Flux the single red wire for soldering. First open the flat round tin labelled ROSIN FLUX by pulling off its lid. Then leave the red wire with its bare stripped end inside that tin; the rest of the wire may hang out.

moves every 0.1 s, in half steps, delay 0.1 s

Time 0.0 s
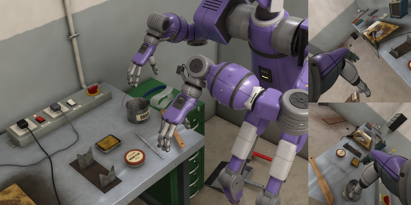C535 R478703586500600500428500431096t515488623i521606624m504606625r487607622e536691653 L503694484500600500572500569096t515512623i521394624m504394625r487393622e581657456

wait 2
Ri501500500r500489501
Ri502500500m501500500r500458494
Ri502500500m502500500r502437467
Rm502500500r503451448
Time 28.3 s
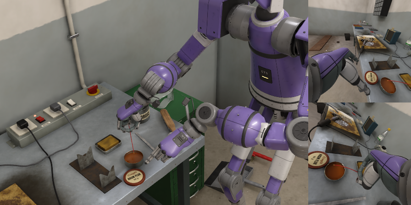C535 R461737545500600500401500485000t517540607i519551608m507545563r490543556e513708617 L488723498452579538562501578066t515509624i515399625m506456574r490460566e591683460

hold
hold
hold
R499514502
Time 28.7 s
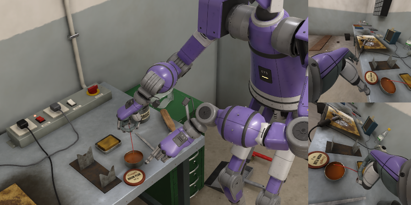C535 R461737545500600500401500485000t517540607i519551608m507545563r490543556e513708617 L488723498452579538562501578066t515509624i515399625m506456574r490460566e591683460

R498530504501498498500
R498538504
R497536503
R500532500e507500505
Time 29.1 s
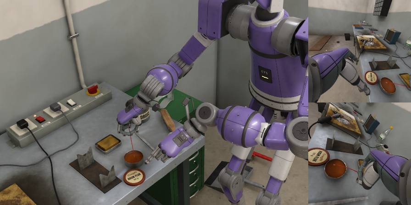C535 R460743546501600501401501484000t517540607i519551608m507545563r490543556e514709618 L488724498452579538562501578066t515509624i515399625m506456574r490460566e591683460

R502528494
R503524488
R505522483
R504518480
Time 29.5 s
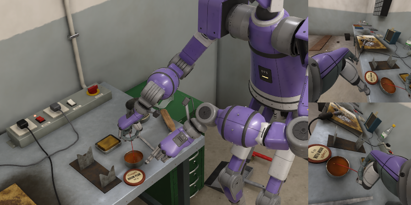C535 R461749544501600501401501484000t517540607i519551608m507545563r490543556e515709618 L488724498452579538562501578066t515509624i515399625m506456574r490460566e591682460

R504520480
R503518482
R504518486
R500510500
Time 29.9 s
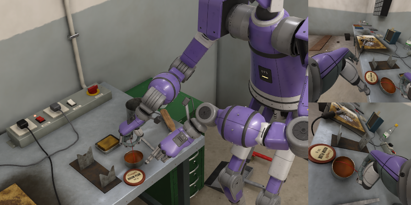C535 R462752540501600501401501484000t517540607i519551608m507545563r490543556e516711614 L488724498452579538562501578066t515509624i515399625m506456574r490460566e591682460

R497504512
R496500514
hold
hold
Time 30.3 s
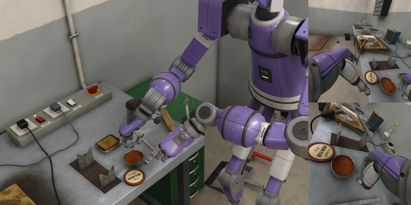C535 R461754542501600500401501484000t517540607i519551608m507545563r490543556e517711615 L488723498452579538562501578066t515509624i515399625m506456574r490460566e591682460

hold
hold
Rt501509494i502492494m500500501
Rt500502497i500500497m500501503r500499504
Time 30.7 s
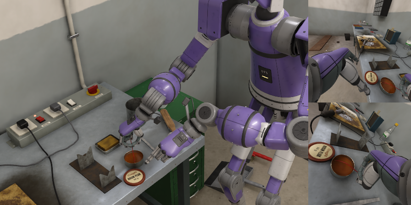C535 R461754542501600500401501484000t517540607i519551608m507545563r490543556e517711615 L488723498452579538562501578066t515509624i515399625m506456574r490460566e591682460

Rt500494499i499508499m500499508r500499505
Rt500491500i499511500m500499509r500497507
Rt500491501r500498507
Rm500499504
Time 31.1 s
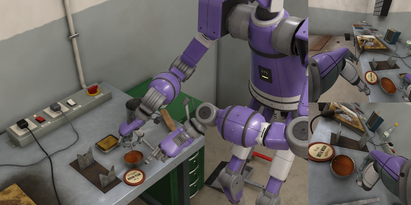C535 R461754542501600501401501484003t517534606i518560607m507544571r490540563e517711615 L488723498452579538562501578066t515509624i515399625m506456574r490460566e591682460

Rt500499500m500500502
hold
hold
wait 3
R500494500
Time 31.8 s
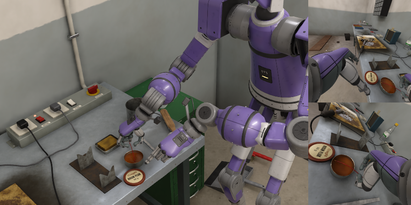C535 R461754542501600500401501484006t517532606i518562608m507544574r490540566e517711615 L488723498452579538562501578066t515509624i515399625m506456574r490460566e591682460

R500484500
R500476500
R501472503
R502466510t500494500i499505500
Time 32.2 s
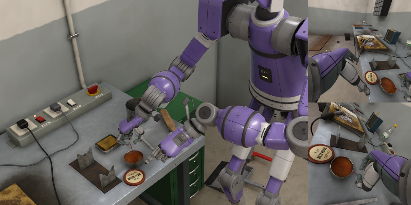C535 R461750542500600500401501484006t517532606i518562608m507544574r490540566e516711615 L488723498452579538562501578066t515509624i515399625m506456574r490460566e591682460

R504454517t499489501i498511500
R505444528t499486502i498515501
R509434536t497484509i498517509e487478536
R509438534t497488509i498513510e486476533
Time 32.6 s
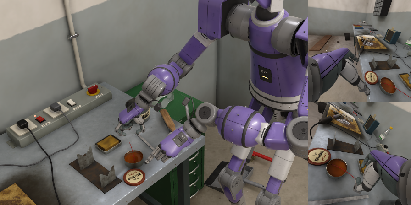C535 R462742545500600500401500484022t517521608i516573608m507544574r490540566e515709618 L488723498452579538562501578066t515509624i515399625m506456574r490460566e591682460

R506450526i499507507
R503470519t500496503
R501486509500500500500t500498501
Rt501499501
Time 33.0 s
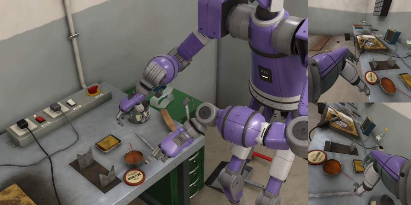C535 R464731551500600500401500484041t514508617i515586618m507544574r490540566e513705624 L488724498452579538562501578066t515509624i515399625m506456574r490460566e591682460

hold
hold
hold
hold
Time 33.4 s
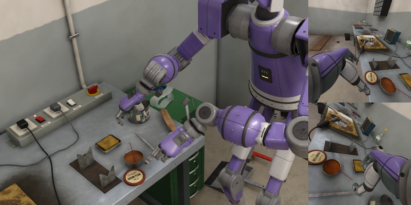C535 R464731551500600500401500484042t515508618i515586618m507544574r490540566e513705624 L488724498452579538562501578066t515509624i515399625m506456574r490460566e591682460

hold
hold
hold
hold
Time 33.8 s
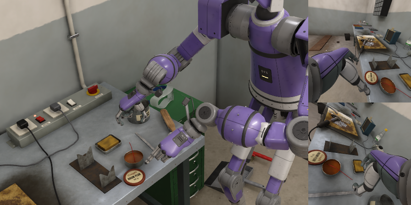C535 R464731551500600500401500484042t515508618i515586618m507544574r490540566e513705624 L488723498452579538562501578066t515509624i515399625m506456574r490460566e591682460

done
